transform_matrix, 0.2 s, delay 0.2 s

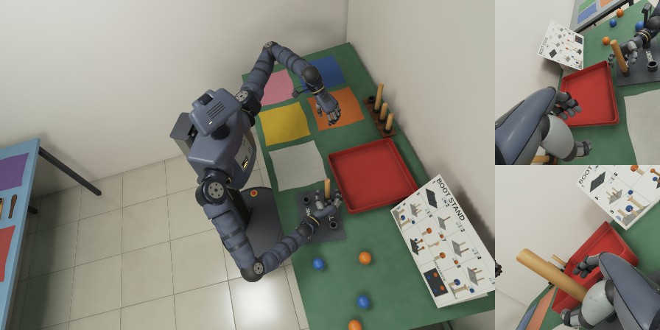R 466 18 96, -20 98 0, 98 20 1, 62, tips 15 7 124, 24 83 125, 7 85 124, -10 41 61, -22 40 55. L 403 293 273, 0 1 -100, -81 58 0, 50, tips 14 -14 124, 21 -79 126, 4 -79 125, -12 -80 122, -28 -82 110. Base. Camera 599 -632 1489, -33 43 -84, 93 31 -21
right matrix: -0.008 0.980 -0.200 0.466 -0.005 0.200 0.980 0.018 1.000 0.009 0.003 0.096; gripper: 0.062; thumb: 0.015 0.007 0.124; index: 0.024 0.083 0.125; middle: 0.007 0.085 0.124; ring: -0.010 0.041 0.061; little: -0.022 0.040 0.055
left matrix: -0.584 -0.812 0.005 0.403 -0.812 0.584 0.005 0.293 -0.007 -0.001 -1.000 0.273; gripper: 0.050; thumb: 0.014 -0.014 0.124; index: 0.021 -0.079 0.126; middle: 0.004 -0.079 0.125; ring: -0.012 -0.080 0.122; little: -0.028 -0.082 0.110
base: 0.000 0.000 0.000

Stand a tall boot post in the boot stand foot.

right matrix: -0.003 0.980 -0.197 0.467 0.000 0.197 0.980 0.015 1.000 0.003 0.000 0.092; thumb: 0.015 0.008 0.124; index: 0.024 0.085 0.125; middle: 0.007 0.086 0.125; ring: -0.010 0.039 0.064; little: -0.021 0.039 0.059
left matrix: -0.584 -0.812 0.003 0.404 -0.812 0.584 0.007 0.291 -0.007 0.002 -1.000 0.273; thumb: 0.015 -0.014 0.124; index: 0.021 -0.079 0.125
